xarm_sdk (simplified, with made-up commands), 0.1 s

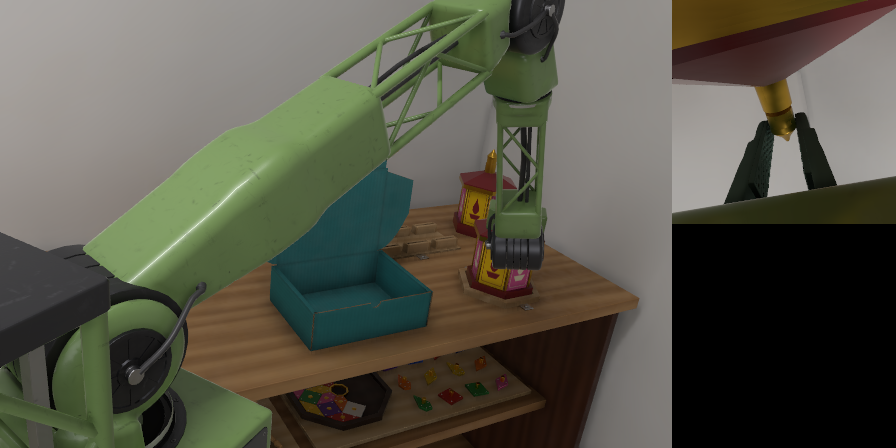R 1070 -147 217, 96 28 5, -28 96 0, 26. Base. Camera -297 -432 681, 82 43 -39, 50 -86 9
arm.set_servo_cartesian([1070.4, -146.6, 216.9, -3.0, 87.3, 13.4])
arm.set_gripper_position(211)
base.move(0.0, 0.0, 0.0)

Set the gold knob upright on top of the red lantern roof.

arm.set_servo_cartesian([1070.3, -146.7, 216.7, -1.5, 87.3, 14.7])
arm.set_gripper_position(4)
base.move(0.1, 0.0, 0.0)
